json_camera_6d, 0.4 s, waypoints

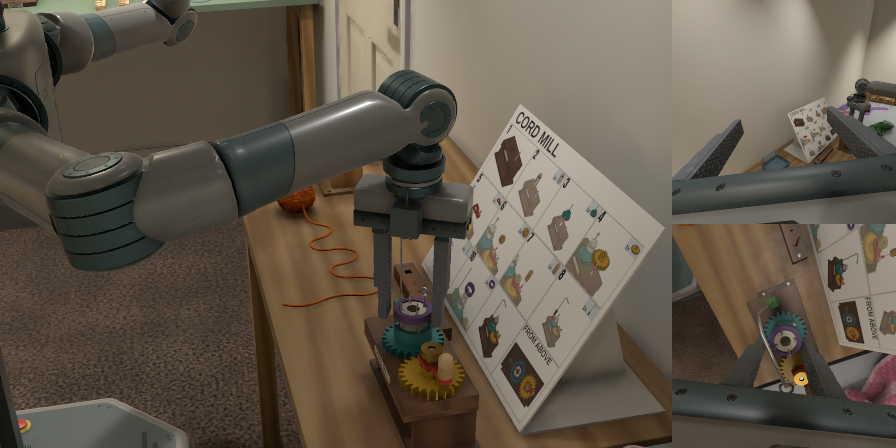R 91 104 1073, 2 88 47, 95 12 -28, 54. L -137 -498 1534, 81 31 -49, -57 28 -77, 128. Base. Camera 727, -2 -89 -46
{"right": {"position": [0.091, 0.104, 1.073], "rotation": [0.301, -0.456, 0.838, 0.954, 0.123, -0.275], "gripper": 0.054}, "left": {"position": [-0.137, -0.498, 1.534], "rotation": [0.106, -0.909, -0.403, -0.573, 0.275, -0.772], "gripper": 0.128}, "base": [0.000, 0.000, 0.000]}

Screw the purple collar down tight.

{"right": {"position": [0.099, 0.102, 1.074], "rotation": [-0.624, -0.354, 0.697, 0.781, -0.303, 0.545], "gripper": 0.054}, "left": {"position": [-0.137, -0.498, 1.535], "rotation": [0.105, -0.909, -0.403, -0.573, 0.276, -0.772], "gripper": 0.128}, "base": [0.000, 0.000, 0.000]}
